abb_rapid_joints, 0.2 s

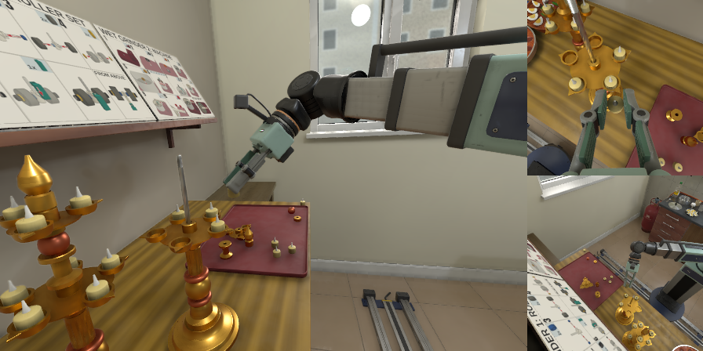R joints 42 97 58 57 45 -82 107, 617 -301 280, 64 37 -67, 50 -86 0, 21. Torso joints 694. Camera 474 121 403, 19 -95 -25, -98 -18 -6
MoveAbsJ [42.4,97.0,58.2,56.9,45.3,-82.1,106.8], vmax, fine, tool0;
g_MoveTo 21.4;
Set_torso [693.7];

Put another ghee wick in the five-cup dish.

MoveAbsJ [37.6,99.6,41.1,39.9,44.2,-80.5,112.0], vmax, fine, tool0;
g_MoveTo 19.5;
